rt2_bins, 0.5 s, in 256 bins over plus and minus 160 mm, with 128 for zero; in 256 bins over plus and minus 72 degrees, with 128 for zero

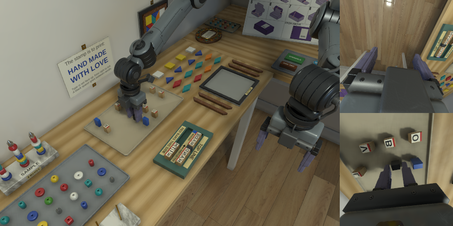R 327 -267 32, 0 0 -100, -2 100 0, 30. L 330 240 216, 0 0 -100, 0 -100 0, 94. Base. Camera 778 247 725, -56 -43 -71, -60 80 -1

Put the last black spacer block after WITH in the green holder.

0 128 128 128 128 128 128 223 128 128 128 128 128 128 0 128 128 128
